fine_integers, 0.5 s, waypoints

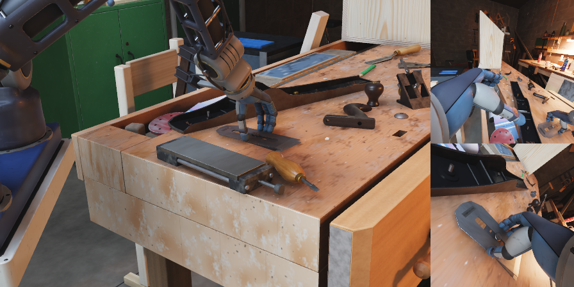R 677 241 15, 2 0 -100, 72 69 1, 50, tips 11 11 105, 18 72 106, 4 75 106, -10 68 102. L 418 440 293, 75 -45 -49, -61 -76 -23, 81, tips 13 10 103, 18 -89 104, 3 -89 105, -11 -90 102. Camera 541 -813 412, 5 93 -37, 100 -7 -5
67683,24050,1526,12241,28755,143,5001,1080,1110,10450,1824,7220,10569,431,7523,10552,-1034,6826,10228,41791,44003,29295,23832,-10270,15072,8060,1259,1026,10333,1775,-8897,10428,335,-8946,10526,-1057,-9014,10208

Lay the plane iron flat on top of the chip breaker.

67693,24045,1509,12236,28752,135,8060,1361,-1063,10297,1749,8506,10502,295,8531,10455,-1038,8494,10255,41768,44018,29300,23832,-10274,15086,8060,1259,1026,10333,1775,-8897,10428,335,-8946,10527,-1057,-9014,10208
